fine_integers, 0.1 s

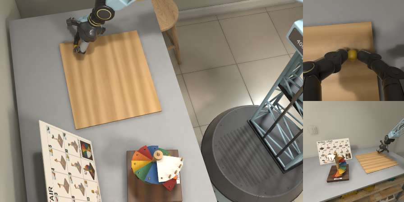R 729 -666 42, 44 -19 -88, -36 -93 3, 14, tips 0 -22 175, 30 120 161, 0 15 178, -30 118 162. Camera 987 344 1433, -27 -39 -88, -88 47 6
72885,-66571,4199,28887,-5265,7346,1371,0,-2157,17529,3034,11960,16109,0,1543,17763,-3034,11848,16191

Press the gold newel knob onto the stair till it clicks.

72923,-66453,6365,28931,-5143,7356,0,0,-257,16729,3034,11160,16709,0,-1257,16363,-3034,11048,16791
